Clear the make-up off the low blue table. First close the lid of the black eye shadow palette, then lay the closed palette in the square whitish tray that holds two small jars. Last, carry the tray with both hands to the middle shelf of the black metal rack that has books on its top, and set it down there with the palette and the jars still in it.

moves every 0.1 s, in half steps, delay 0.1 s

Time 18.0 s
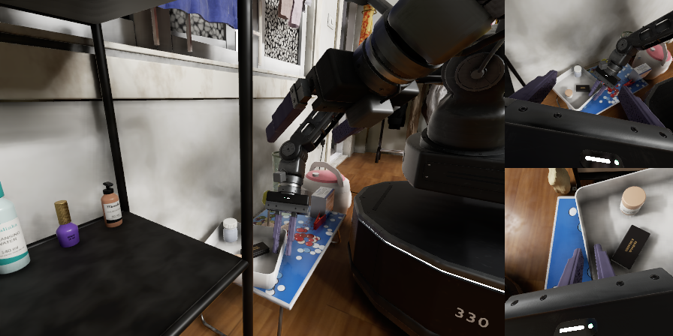C516 R522596386483584449405500530022e594480432 L525515350470556577595507532110e609425319

R500498500500500500478
hold
hold
hold
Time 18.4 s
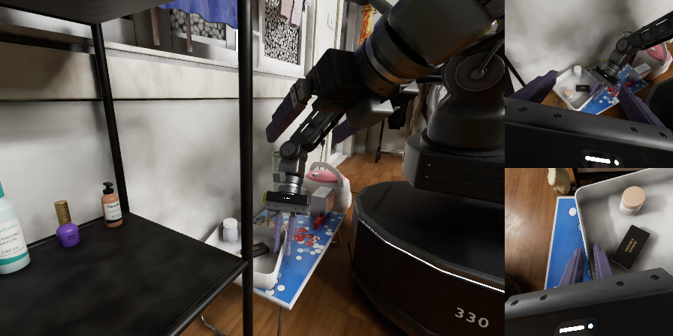C516 R522596386484584449405500530010e594480432 L525515350470556577595507532110e609425319

hold
R500498500
hold
hold
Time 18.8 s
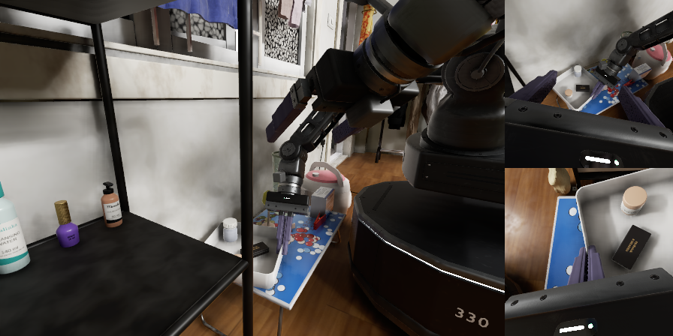C516 R522596386484584449405500530002e594480432 L525515350470556577595507532110e609425319

R502498493500504500500
R504498484500508500500
R506498477501510502500
R508498475501512502500e506484477
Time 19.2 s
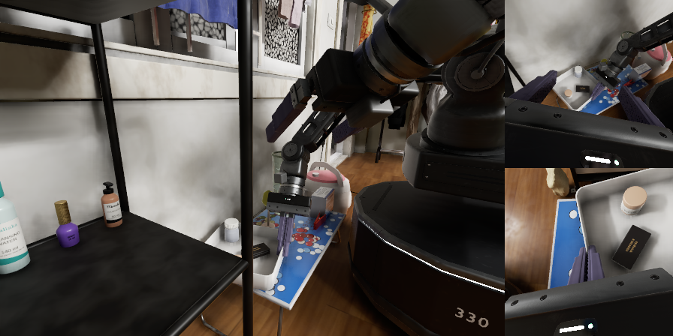C516 R523596384481584450406500535002e594478430 L525515350470556577595507532110e609425319

R507498473500514500500 L502500501498498499500
R505498474500514500500 L504504505493498496495
R506498476500512500500 L507510509485496492500
R508498475500512500500 L510514512480492489488
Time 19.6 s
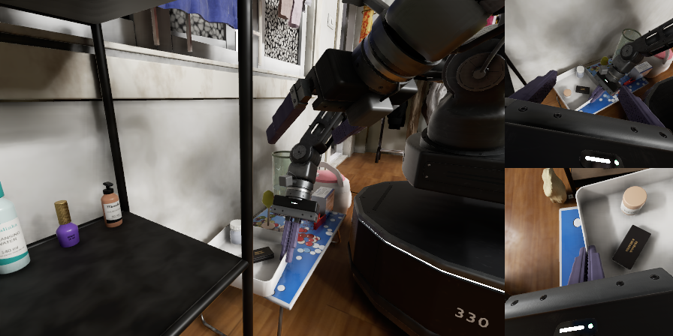C516 R524596378476584452411500545002e596476426 L525516351471562573594506533107e608422323

R508498475501512502500 L511520516475490484500
R506498476501514502514 L509524518472490483492
R504498478500510500500 L508528521472490483500
R504498484500508500500 L508532521474488482490
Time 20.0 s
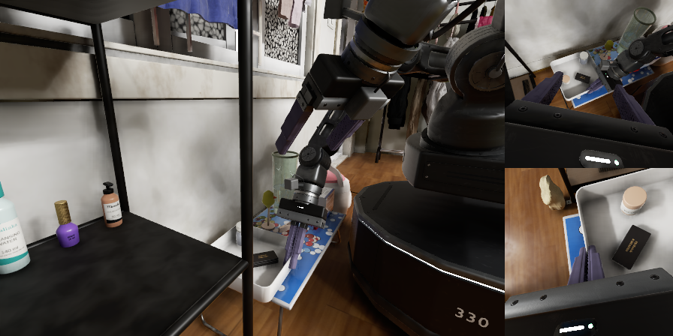C516 R526596373471584455415500553002e597474423 L527522355474578557592501540090e609416331

R504498493 L505540524474488480500
R501498498 L501546527472488481484
L495558533474486482500
R501500502499500502500 L489570536477484486477
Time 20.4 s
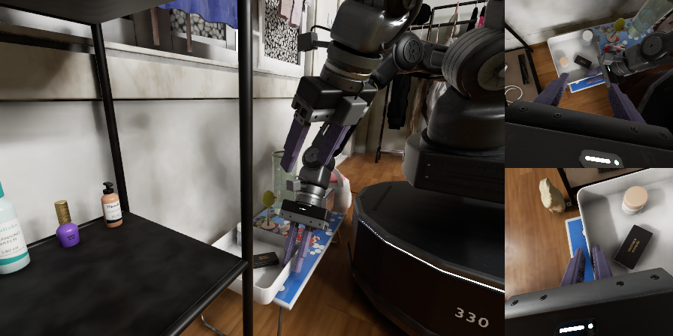C516 R526596372470584455417500555016e597474422 L527533361482591538587497549066e601413338

R503500503491500507500 L482580540485484490500
R506500507484500511500 L476580542490486494479
R509500510480500512500 L477566536496488499500
R516502512480498512500 L480550526499492502500
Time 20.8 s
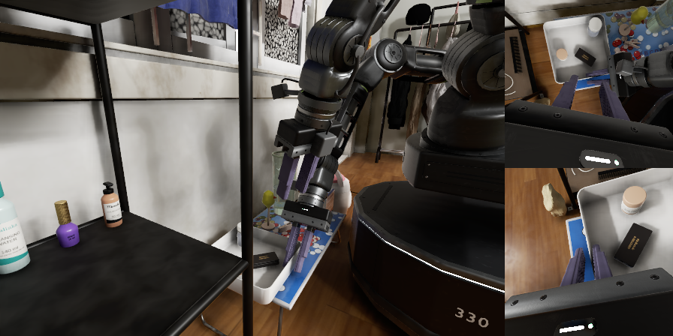C516 R527597373465578448417500556016e593479443 L522550369485595528582496558036e581415347

R515496515479498514500 L481542522499492504489
R509490518474498518500e552638656 L480546526502492506500
R507486523471500521500 L478550533502492506496
R510480522472500518500 L479552535502490506500
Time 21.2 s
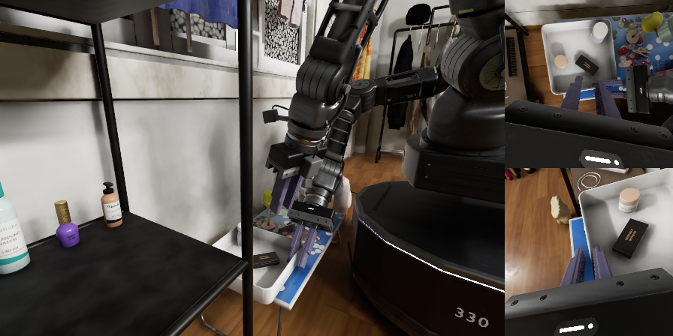C516 R529595377457562435417499555016e602506477 L518561375480594527578498562023e568421351

R511476518476500517500 L481548535502490506500
R509482510484500511500 L487534527502492506500
R505492505491500505500 L497524519501494502500
R504494501495500504500 L498516515e489534445
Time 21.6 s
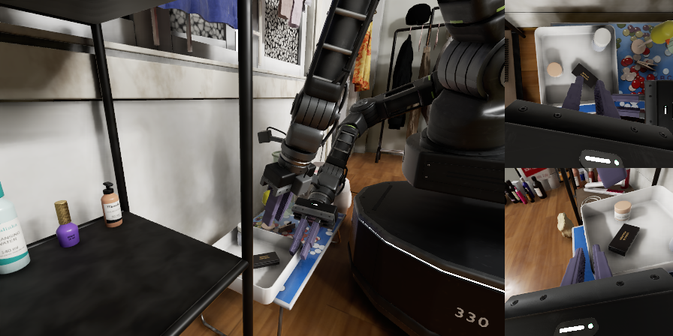C516 R531592380452550428417499555016e610515485 L515570381477594526574499567023e560429345

R502496501495500504500 L490514517503496503500e489538439
R502496501 L489514520503492503500e485542448
R502498501 L488522532501490502500e475550461
L494534543498488499500
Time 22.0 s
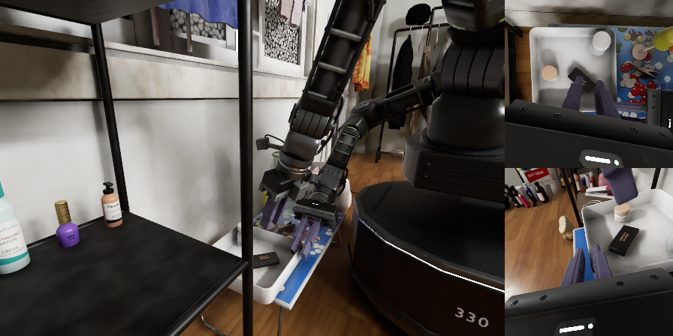C516 R531591380451548427417499555016e612516486 L513575386475593526571500571023e556438334

L498540559495484495500
L502540568493480491500
L508532564491478490500
L513522553491482490500
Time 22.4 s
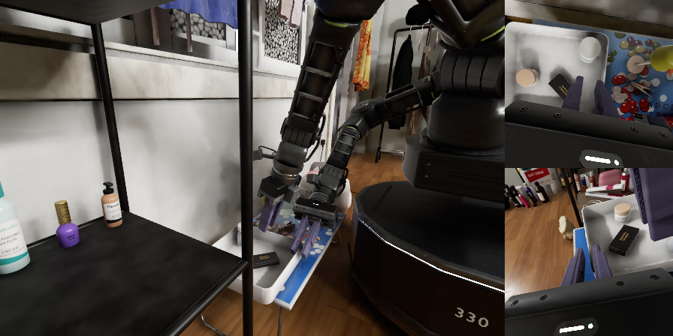C516 R531591380451548427417499555016e612516486 L513583400477596518560499580023e545451339

L512512534493488491500
L507506519496494495500
hold
hold
